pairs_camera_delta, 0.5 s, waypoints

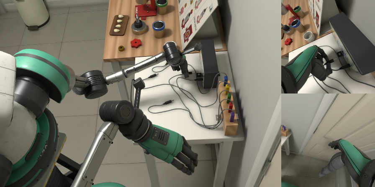R 75 158 836, 12 59 80, 96 15 -25, 96, tips 15 -12 123, 21 106 124, 4 106 125, -13 107 122, -28 104 102. L 204 -83 1441, 37 73 57, 0 62 -79, 0, tips 18 -35 106, 19 -55 108, 7 -45 63, -10 -43 56, -22 -41 51. Base. Camera 2025, -12 -59 -80

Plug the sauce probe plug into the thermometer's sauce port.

R: position x=+0 y=+0 z=+0 | L: position x=+19 y=+2 z=+7 rotation rx=+0.5 ry=-0.1 rz=-0.3 grip=+1 thumb thumb_x=+0 thumb_y=-6 thumb_z=-2 index index_x=+1 index_y=+6 index_z=-3 middle middle_x=+0 middle_y=+0 middle_z=+0 ring ring_x=+0 ring_y=+0 ring_z=+0 little little_x=+0 little_y=+0 little_z=+0 | base forward=+0 left=+0 turn_left=+0.0
